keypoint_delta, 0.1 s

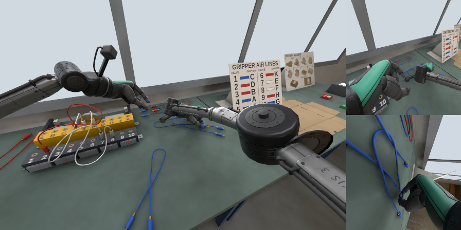R 155 409 493, 71 67 -22, 29 0 96, 2, tips 15 35 124, 16 59 126, 7 45 63, -10 42 57, -22 41 51. L -97 229 395, 67 74 3, 5 0 -100, 17, tips 15 -24 124, 16 -70 125, 6 -43 74, -10 -40 66, -21 -39 60. Base. Camera 430, 1 58 82, 100 -1 0

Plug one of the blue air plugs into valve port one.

R500510500501500502498500493t501507499i501492497m500500500r500500500l500500500 L500500500500500505500500496t500500500i500500500m500500500r500500500l500500500
